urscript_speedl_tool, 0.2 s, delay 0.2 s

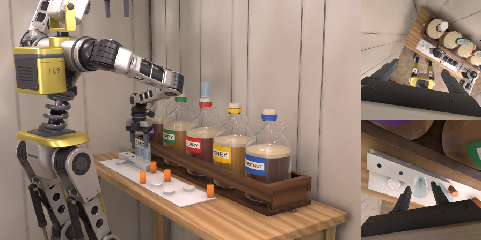R -186 494 2036, 0 100 0, 92 0 -39, 51. L -280 -82 2163, -1 100 0, 77 0 -64, 110. Base. Camera 589, 0 18 98, 100 1 0

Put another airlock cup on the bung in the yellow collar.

speedl(in_tool([0.000, 0.001, 0.006, 0.00, 0.00, 0.00]), a=5) # right
rq_move(138) # right
speedl(in_tool([0.000, 0.000, 0.000, 0.00, 0.00, 0.00]), a=5) # left
rq_move(0) # left
set_base([0.000, 0.000, 0.00])
